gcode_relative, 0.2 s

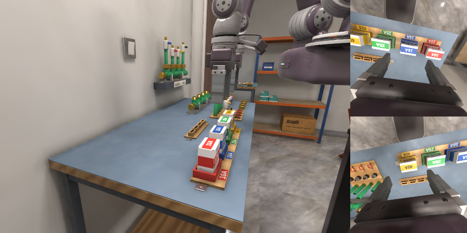R 297 -63 1036, 0 0 -100, -1 100 0, 94. L 298 155 1036, 0 0 -100, 0 100 0, 94. Base. Camera 209 671 1121, 39 -88 -28, -91 -41 0

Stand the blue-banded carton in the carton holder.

T1 G91 G1 X0.0 Y0.2 Z0.0
T2 G91 G1 X0.0 Y-0.1 Z1.2
